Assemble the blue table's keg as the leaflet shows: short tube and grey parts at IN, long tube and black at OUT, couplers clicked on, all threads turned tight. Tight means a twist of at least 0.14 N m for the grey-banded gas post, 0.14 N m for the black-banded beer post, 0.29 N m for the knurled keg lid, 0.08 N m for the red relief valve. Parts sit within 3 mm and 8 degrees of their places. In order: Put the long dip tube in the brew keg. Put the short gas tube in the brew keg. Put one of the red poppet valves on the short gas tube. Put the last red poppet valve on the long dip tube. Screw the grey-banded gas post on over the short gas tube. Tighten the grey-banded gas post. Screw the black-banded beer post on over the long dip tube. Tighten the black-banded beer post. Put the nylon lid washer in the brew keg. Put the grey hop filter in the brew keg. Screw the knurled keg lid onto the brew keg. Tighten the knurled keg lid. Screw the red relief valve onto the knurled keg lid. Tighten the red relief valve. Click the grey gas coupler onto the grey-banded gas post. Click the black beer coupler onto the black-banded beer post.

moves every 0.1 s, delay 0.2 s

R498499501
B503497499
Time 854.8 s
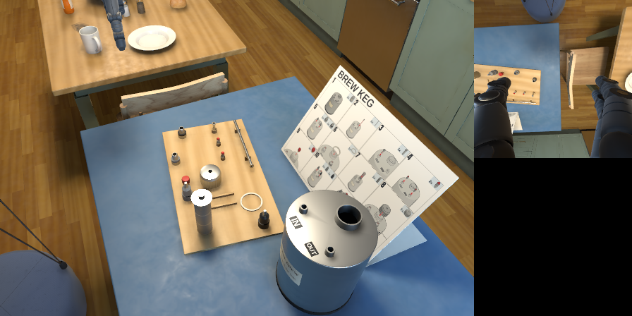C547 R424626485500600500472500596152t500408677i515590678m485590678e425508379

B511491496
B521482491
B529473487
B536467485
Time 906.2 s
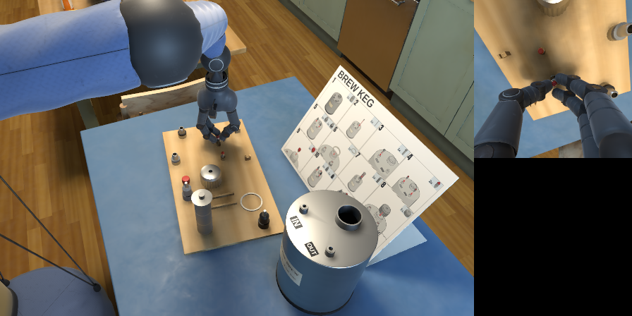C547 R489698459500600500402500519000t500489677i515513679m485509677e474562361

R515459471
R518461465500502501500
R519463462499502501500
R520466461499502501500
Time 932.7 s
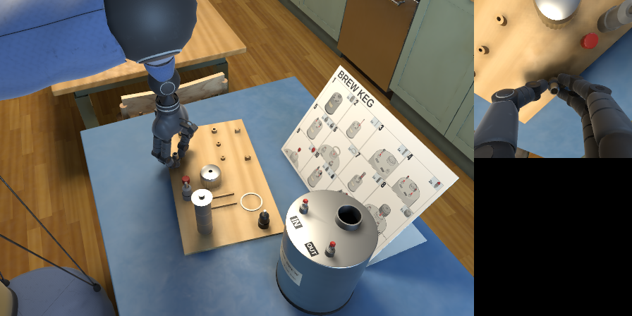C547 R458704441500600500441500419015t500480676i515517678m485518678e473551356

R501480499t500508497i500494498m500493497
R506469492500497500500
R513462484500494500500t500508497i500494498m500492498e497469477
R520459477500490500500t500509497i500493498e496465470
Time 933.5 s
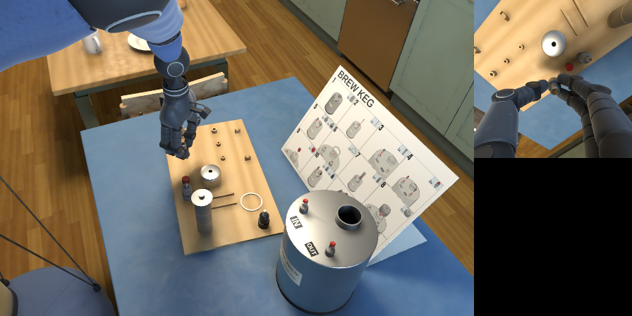C547 R468682429500600501456501410014t500481676i515517678m485518678e471534342

R530467467500484500500m500490496
R530468466500483500500e493484461
R530469465499483500500e495492460
R531470465499484500500e494494463
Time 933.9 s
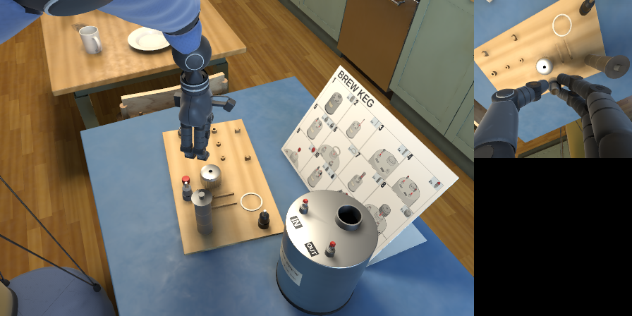C547 R482668415500600501480501402014t500481676i515516678m485517678e467521326

R531471465499484500500e496501462
R531472465499484500500
R532473464499483500500
R532474464500483500500e494500469
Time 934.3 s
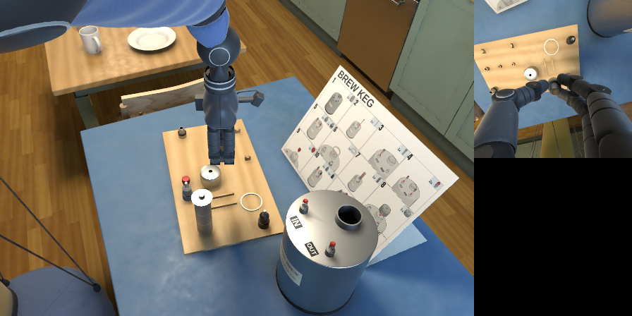C547 R496655399500600501505501400014t500481676i515516678m485517678e464518308

R533474463500484500500e495504469
R533477461499484500500e496506473
R534478462499483499500e496506477
R533482462499483499500
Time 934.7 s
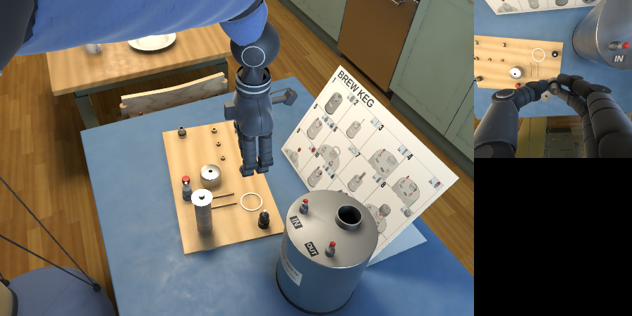C547 R512643380499600501532501405014t500481676i515516678m485517678e460516291

R533485463499484500500
R529492467499486500500
R524500473500488499500
R514506484500492499500
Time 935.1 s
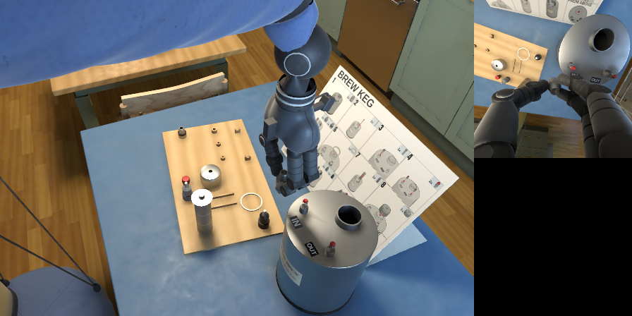C547 R525638365499600501551501414014t500481676i515516678m485517678e458516286

R506508493499495499500
R500506499
hold
hold
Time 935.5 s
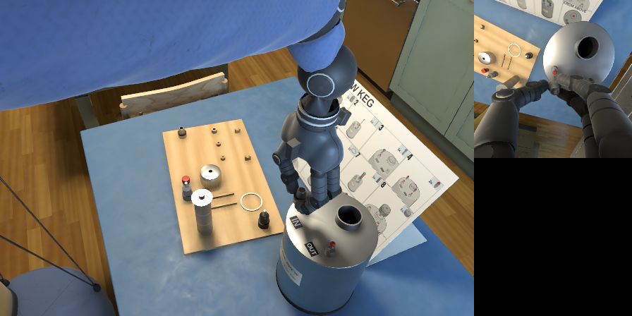C547 R531641359500600500561501420014t500481676i515516678m485517678e458517284

hold
hold
hold
R500499502
R502499504
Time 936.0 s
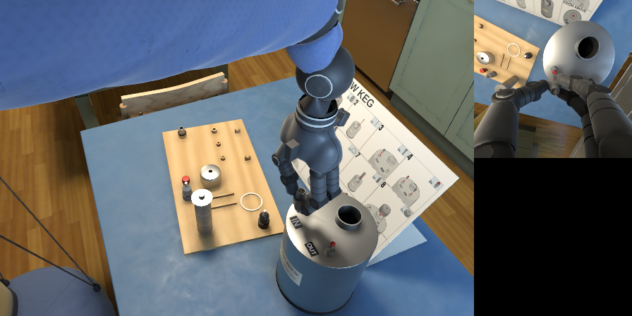C547 R531641359500600500560500420014t500481676i515516678m485517678e458517284

R503499504
R503499504
R503499504
R503499504
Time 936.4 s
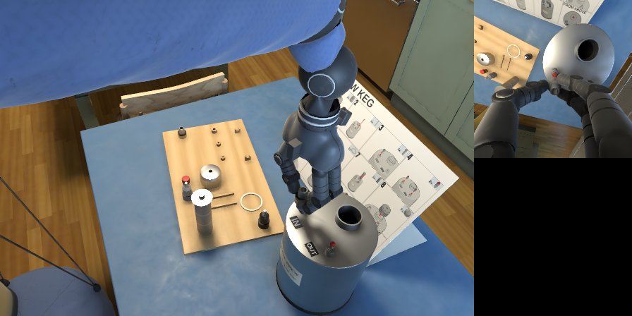C547 R533642360500600500560500420014t500481676i515516678m485517678e459518286

R502500504
R502502504
R501502503
R500503502
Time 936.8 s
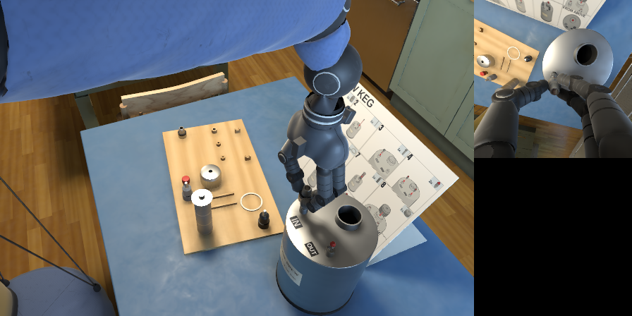C547 R534642361500600500560500420014t500481676i515516678m485517678e460518287

R499503501
R498503501
R498503501
R499504501
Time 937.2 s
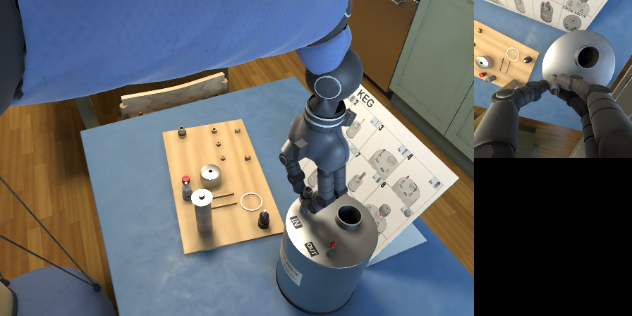C547 R535645361500600500560500420014t500481676i515516678m485517678e461520288

R499504501
R499503501
R498503501
R498504501
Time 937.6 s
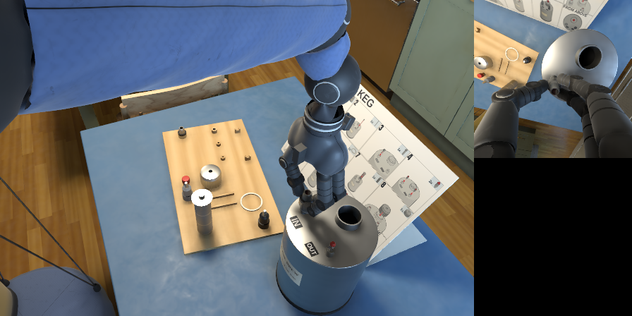C547 R535647361500600500560500420014t500481676i515516678m485517678e461521288

R498504501
R499502500
R499501500
R498501501
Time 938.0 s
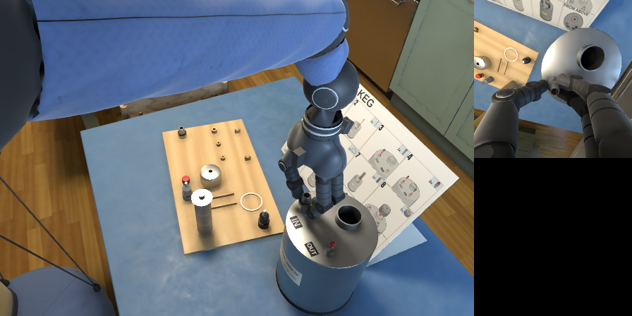C547 R535649362500600500560500420014t500481676i515516678m485517678e462522288

R498501501
R499501501
R499501501
R498501501
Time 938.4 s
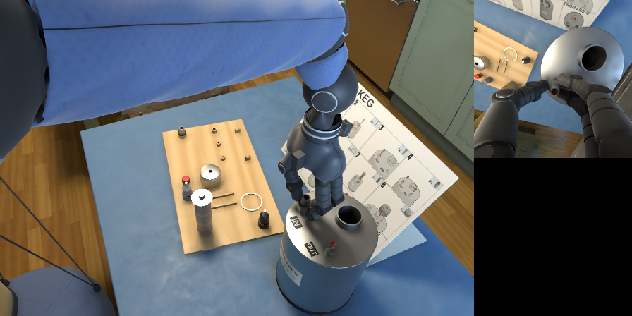C547 R535650361500600500560500420014t500481676i515516678m485517678e462523288

R498501501i500494498
R499501501
R499501501
R498502501
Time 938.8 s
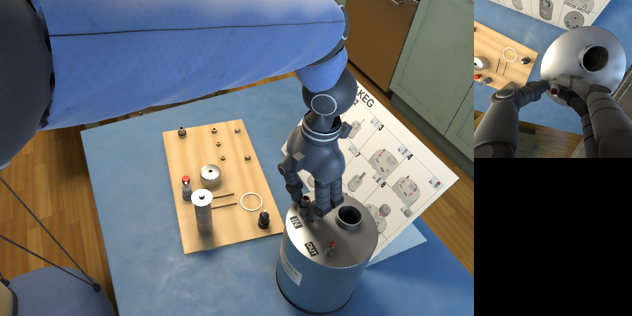C547 R535651362500600500560500420014t500480676i515516678m485517678e462523288

R499498501
hold
hold
hold
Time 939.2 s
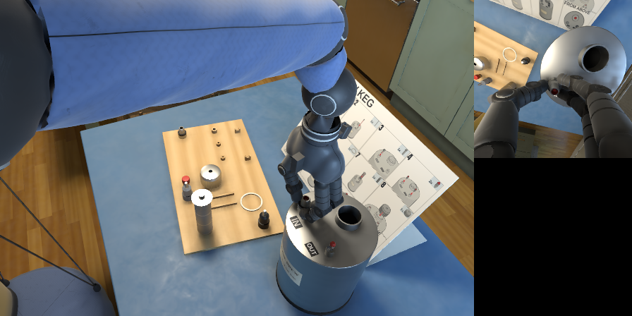C547 R535651362500600500560500420014t500480676i515516678m485517678e462524288

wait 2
R499499500500507500500
R499499501500516500500
R499500501500531500500t500510497m500491497e506521492
R500500501500544500500t500509497i500495499
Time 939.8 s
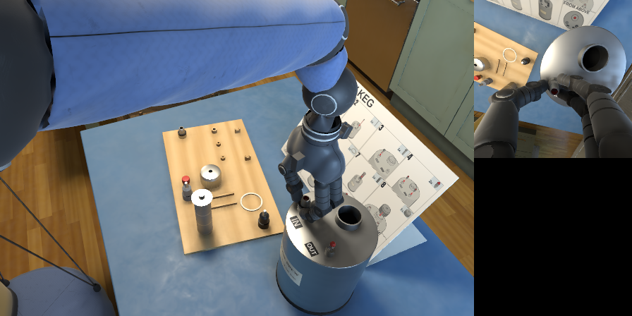C547 R535651362500600500557500418014t500480676i515516678m485517678e462524288

R500499500500549500500m500491497
R500499501500550500500
R500499501500551500500m500492497
R500500500500551500500e504516497
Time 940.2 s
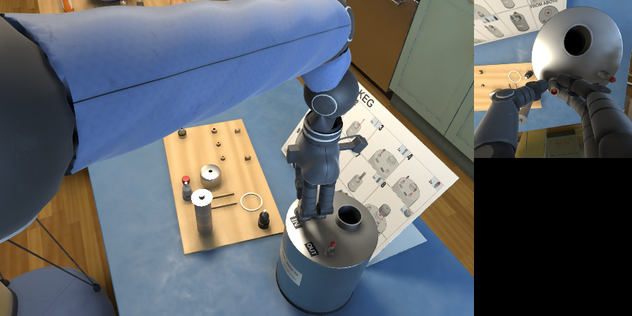C547 R535651362500600500504500400014t500480676i515516678m485517678e464531284

R500500500500550500500
R499499500499550500500
R499499500499551500500
R499500500500551500500e503514497
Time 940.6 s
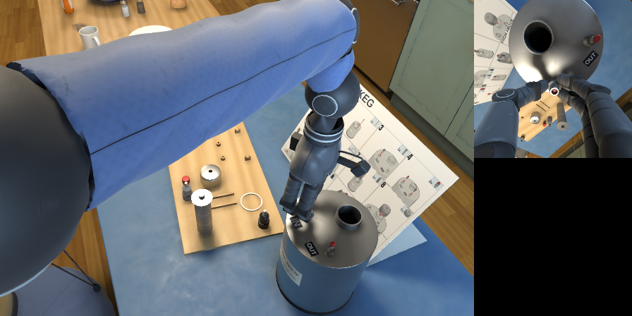C547 R536651361500600501435500424014t500481676i515516678m485518678e465537282

R499499499500550499500
R499499499500550499500
R499500499500550500500
R499499499500549500500e503511500
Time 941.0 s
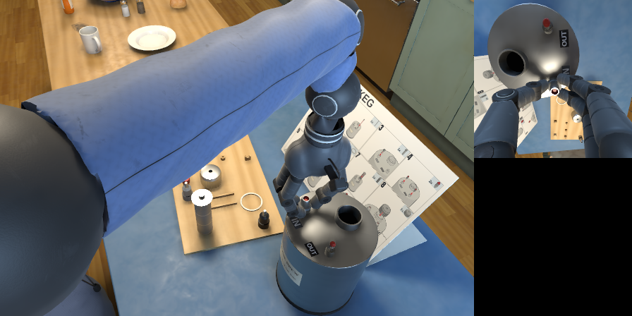C547 R536651361500600500400500499014t500481676i515517678m485518678e466544279

R499499500500548500500
R498499500500548500500
R498499500500548500500
R498499500499547500500e502506502
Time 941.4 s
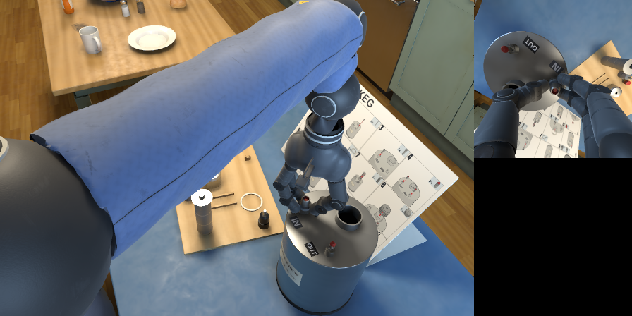C547 R536652360500600500419500559014t500481676i515517678m485518678e467547278

R498499500499545500500e501501502
R498499501500544500500e501500502
R498500501500544500500e500495503
R498499500500544500500
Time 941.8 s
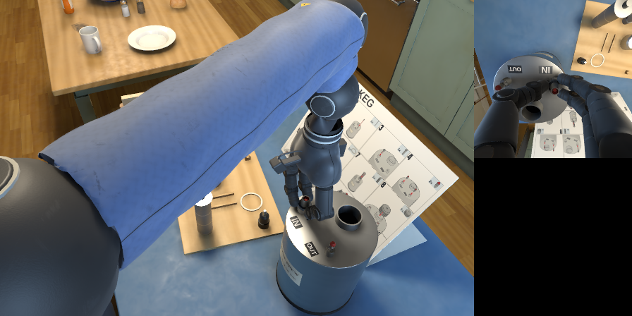C547 R535652360500600500475500597014t500481676i515517678m485518678e467550278

R498499501500546500500e501505500
R499499501500547500500
R498499501499546500500e501498504
R498499501500545500500e500496502
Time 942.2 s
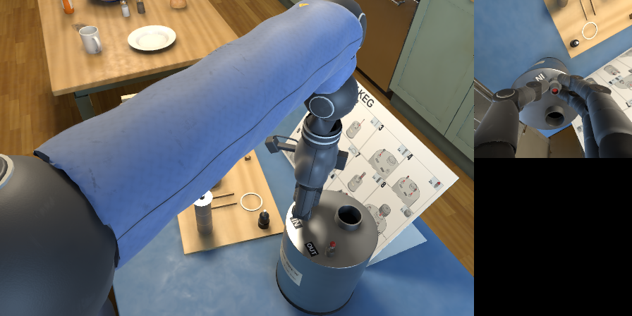C547 R535652360500600500549500587014t500481676i515517678m485518678e467550277

R499499501500546500500
R499499501500547500500
R499499501499548500500e502510501
R499499501499548500500
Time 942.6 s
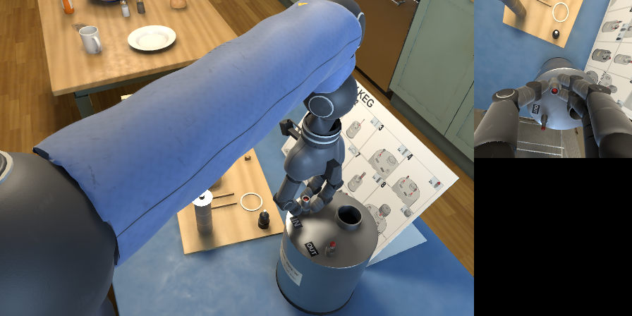C547 R534652361499600500589500545014t500481676i515517678m485518678e467549277

R499499501500542500500e502505502
R499499501500524499500
R499499500500508499500
hold
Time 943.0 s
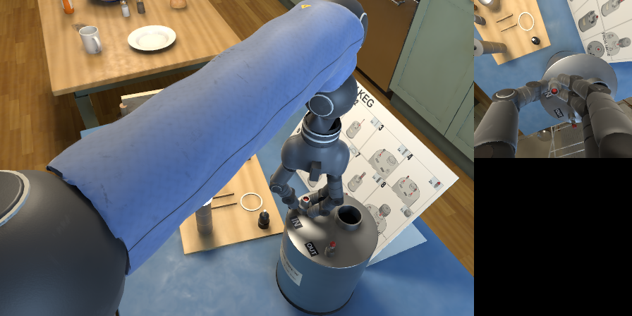C547 R534652361499600501597501474014t500480676i515516678m485518678e467552277

hold
R499499500499498500500t500506498i500496499m500495499
R498498501499496500500t500501500i500499500m500499500e500493504
R498498501500490500500t500499500i500501500m500501500e499487505
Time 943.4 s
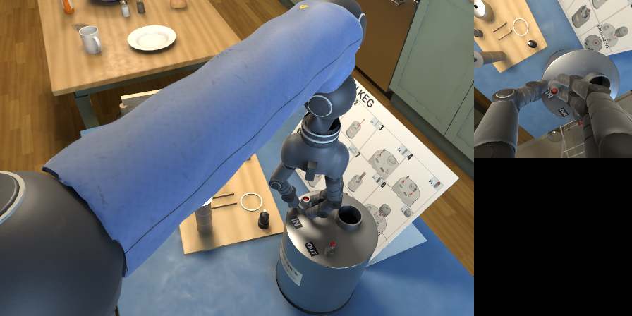C547 R534652361500600501596500472014t500480676i515516678m485517678e467552277

R498498500500482500500t500498500i500503500m500502500
R498498500500470500500t500497500i500504500m500504500
R498498500500458500500t500495500i500506500m500505500
R499498500500453500500i500506500m500505500
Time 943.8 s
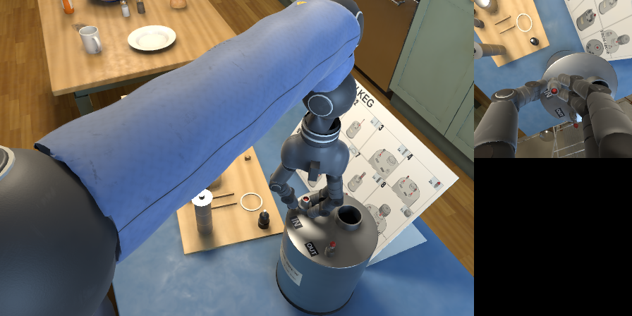C547 R534652361500600500600500492018t500478677i515519679m485519678e467547278

R499498500500452500500t500498500i500504500
R499498500500452500500e500493504
R499499500500452500500
R500498500500452500500e500491506
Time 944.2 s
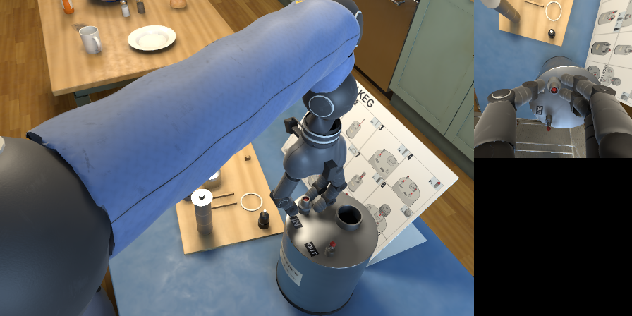C547 R535652361500600500587500550028t500474677i515524679m485524678e466545278

R500499500500451500500
R501498501500450500500e499488507
R501498501500450500500
R500498501500450500500
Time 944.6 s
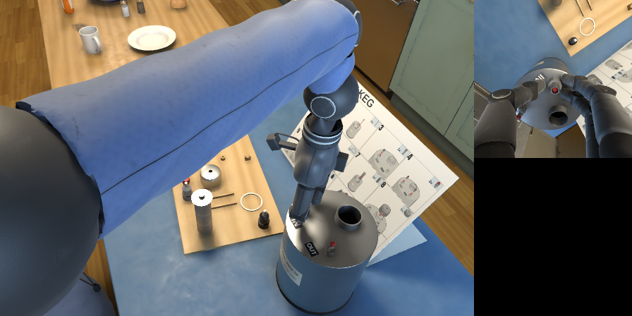C547 R535652360500600500532500595028t500474677i515525679m485525678e466541280

R500498501500450500500e499490507
R500498502500450499500
R499498503500450499500
R499498503500450500500e499488510
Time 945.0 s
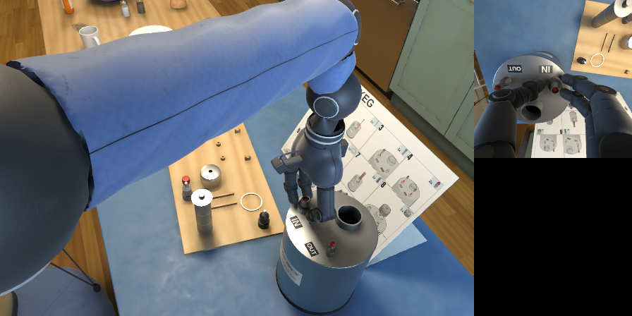C547 R536652360499600500459500591028t500474677i515525679m485525678e465535282

R500498502500450500500
R499498502500450500500e499488511
R499499502500450500500
R498499503500450500500e498487511
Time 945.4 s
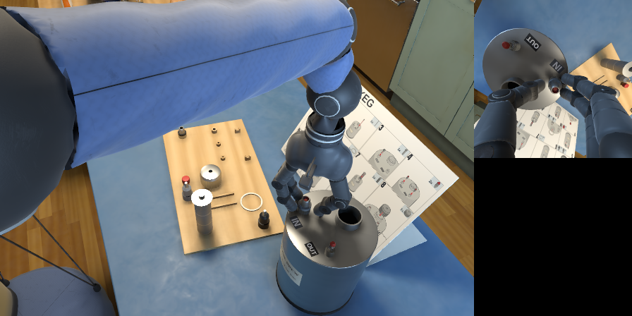C547 R536651361500600500405500530028t500474677i515525679m485525678e464527287

R498498503500449499500
R497498503500448499500e497485512
R497498502500448500500
R497498502500448500500
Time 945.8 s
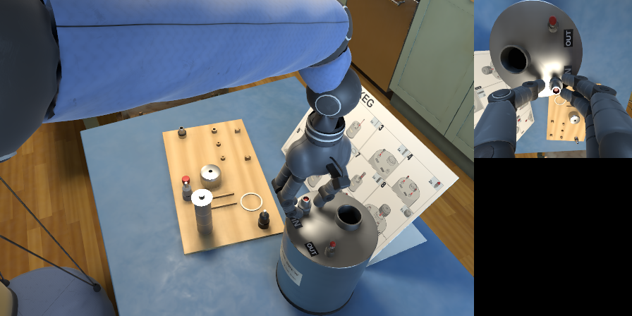C547 R536652362500600500410500456028t500474677i515525679m485525678e462520291

R497498502501448500500e496485515
R497499501500448500500
R497498501500449500500
R497498501500451500500
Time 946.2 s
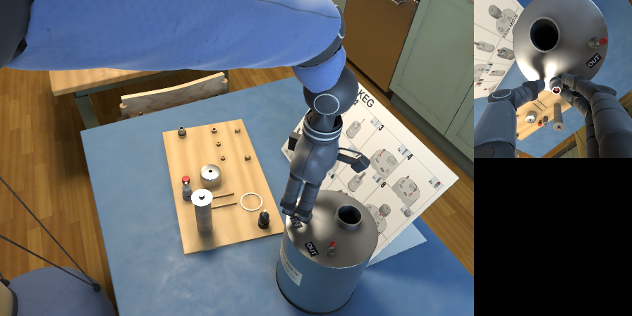C547 R535652362500600500466500406028t500474677i515525679m485525678e459512297

R497498500500452500500e499494509
R497499499500452500500e501500503
R498499499500452500500e502503499
R498498499500453500500e502504499
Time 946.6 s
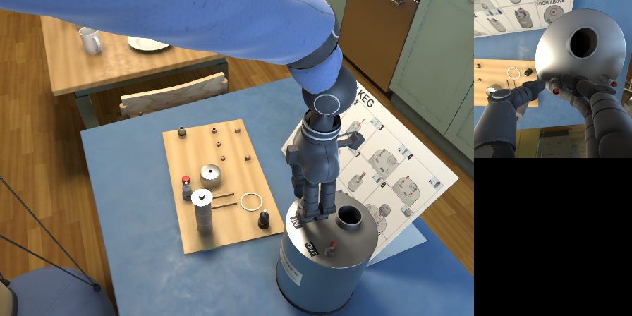C547 R535651362500600500530500405028t500474677i515525679m485525678e458508301

R498498500500459500500e502504500
R498498500500476500500
R498498501500492500500
hold
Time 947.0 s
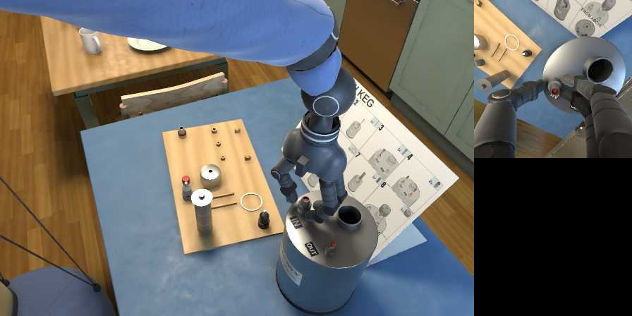C547 R534652362500600500583500445028t500474677i515525679m485525678e458508300

hold
Rt500505500i500494499m500495500
hold
Rt500505500i500494500m500495500
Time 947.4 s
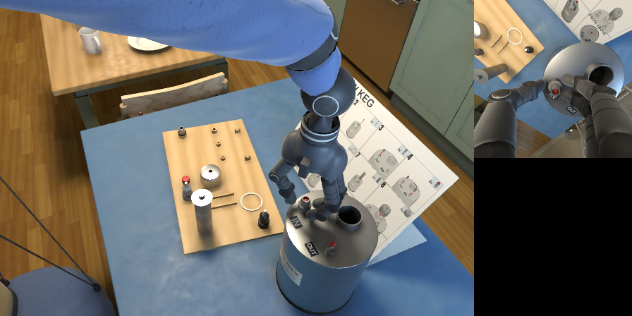C547 R534652362500600500587500451027t500475677i515524679m485524678e458508300

Rt500505500i500495500m500495500
Rt500505500i500495500m500500499
Rt500501499i500499499m500499499
Rt500504498i500496498m500496498
Rt500507497i500494497m500493498
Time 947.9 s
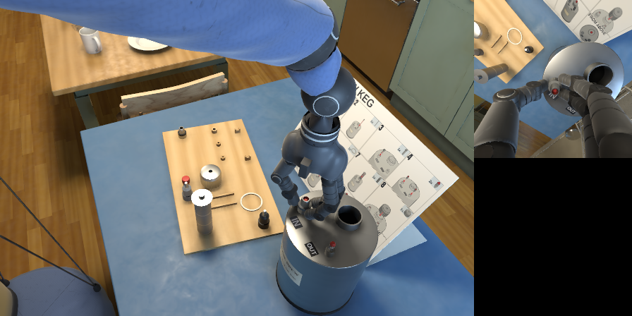C547 R534652362500600500587500451017t500480677i515519679m485521678e458508300

Ri500494498
Rt500506498
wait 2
Rt500506497i500494498
Rt500507497
hold
R498497502
Ri500493498
Rm500493498
Rt500508497i500492498m500492498
hold
R498498502500505500500i500492497e505511494
R499498502500512500500e508520487
R499498502500524500500e512534476
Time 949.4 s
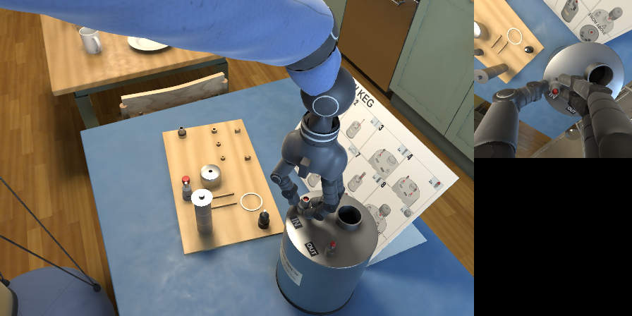C547 R534652362500600500585500448015t500482676i515518678m485520678e458509299

R500498503500535500500e516549469
R500498502500542500500e515552470
R500498501500543500500
R500498502500544500500
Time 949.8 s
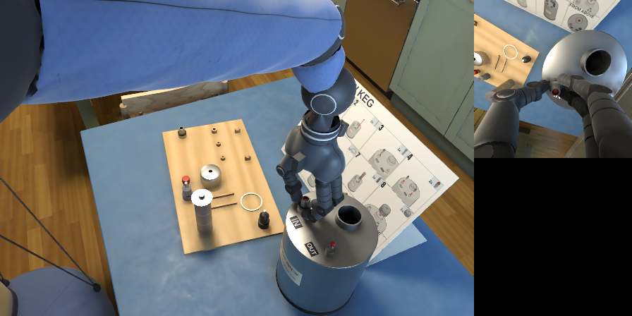C547 R535652362500600500560500420014t500482676i515517678m485520678e461520290

R500498502500544500500i500495498m500491497
R500499502500543500500e504511500
R500498501500543500500
R500498501500543500500
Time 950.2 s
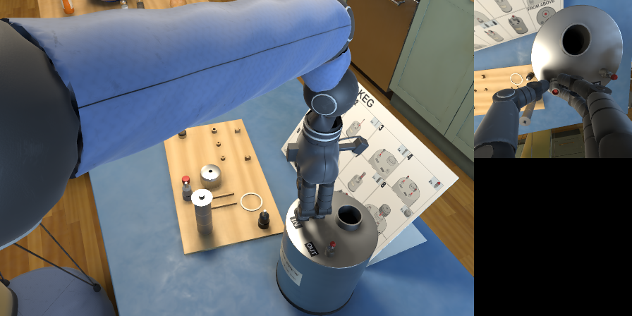C547 R536652362500600500491500400014t500482676i515517677m485520678e464531284

R501499500500543500500
R500498500500543500500e504513499
R500498500500543500500e503508501
R500498500500543500500e501500503
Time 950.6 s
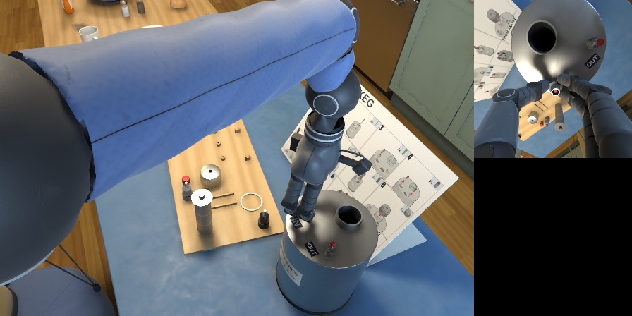C547 R536652362500600500439500420014t500482676i515517677m485520678e465535283

R500498500500543500500
R500498500499543500500e502507500
R500499499500543500500e501499503
R499498500500543499500
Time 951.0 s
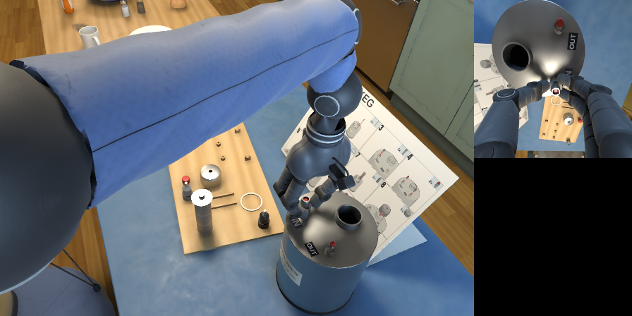C547 R536652361500600500404500473014t500482676i515517677m485521678e465536282

R499498500499543499500t500506498m500489496e501503500
R499499499500543500500e500498503
R499498499500543500500
R498498499500543500500e502509498
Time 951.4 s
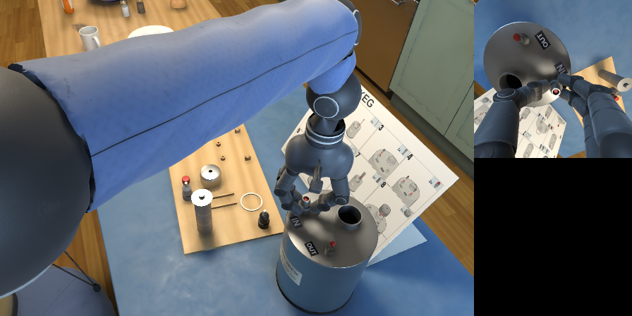C547 R536652360500600500410500543014t500483676i515517677m485521678e465535282

R498498499500544500500e502506499
R498498500500543500500e501502500
R498498500499543499500e500496503
R498498500499543500500e500499502
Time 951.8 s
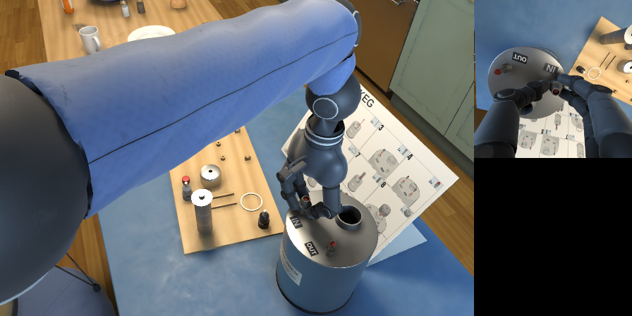C547 R535652360500600500447500585014t500483676i515517677m485521678e465537281

R498498500500543500500
R498499500500544500500e501501502
R498498500500544500500e500497503
R498498501500543499500
